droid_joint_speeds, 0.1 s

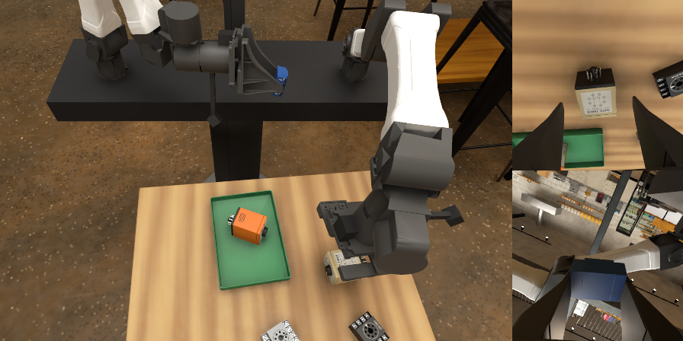R joints 56 4 154 -69 61 -16, 236 86 180, 10 100 1, -96 10 -28, 51. L joints 10 55 46 75 80 -70, 546 225 75, 4 -19 -98, 98 18 1, 75. Camera 787 14 658, -58 4 -81, 3 100 3

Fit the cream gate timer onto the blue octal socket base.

[0.00, 0.00, 0.00, 0.00, 0.00, 0.00, 0.45, 0.13, 0.17, 0.12, -0.28, 0.00, 0.16, 0.00]
